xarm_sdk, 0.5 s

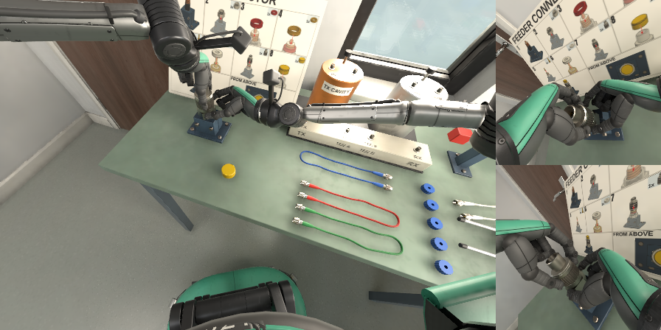R 582 3 76, 1 94 -35, 100 -1 1, 21, tips 17 23 124, 17 74 125, 6 45 62, -10 43 56, -22 42 50. L 585 10 112, 0 0 -100, -99 12 0, 37, tips 17 -19 124, 24 -70 125, 6 -71 125, -9 -41 57, -21 -40 52. Base. Camera 182 -15 420, 52 -13 -84, -17 -98 4
right.set_servo_cartesian([582.0, 2.7, 76.2, 178.6, -69.6, 90.7])
right.set_gripper_position(186)
right.move_thumb(16.9, 23.3, 124.3)
right.move_index(17.1, 73.9, 125.3)
right.move_middle(6.4, 44.7, 62.4)
right.move_ring(-9.9, 43.2, 55.7)
right.move_little(-21.7, 41.7, 50.5)
left.set_servo_cartesian([585.3, 10.0, 112.2, 179.8, 0.2, -96.8])
left.set_gripper_position(324)
left.move_thumb(16.7, -19.4, 124.4)
left.move_index(23.6, -70.4, 125.1)
left.move_middle(6.4, -71.4, 125.3)
left.move_ring(-9.5, -40.7, 57.4)
left.move_little(-21.3, -40.5, 52.1)
base.move(0.0, 0.0, 0.0)

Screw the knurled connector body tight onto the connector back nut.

right.set_servo_cartesian([582.8, 2.9, 76.8, 178.7, -69.6, 90.6])
right.set_gripper_position(49)
right.move_thumb(21.9, 59.6, 110.2)
right.move_index(19.8, 40.8, 113.9)
right.move_middle(6.4, 44.2, 62.8)
right.move_ring(-10.2, 42.6, 56.0)
right.move_little(-21.1, 41.3, 50.8)
left.set_servo_cartesian([585.1, 11.5, 111.8, 180.0, -0.3, -150.0])
left.set_gripper_position(191)
left.move_thumb(15.7, -47.7, 116.3)
left.move_index(21.9, -57.2, 121.9)
left.move_middle(6.0, -58.1, 120.2)
left.move_ring(-10.1, -43.4, 55.6)
left.move_little(-21.0, -40.6, 51.8)
base.move(0.0, 0.1, 0.0)
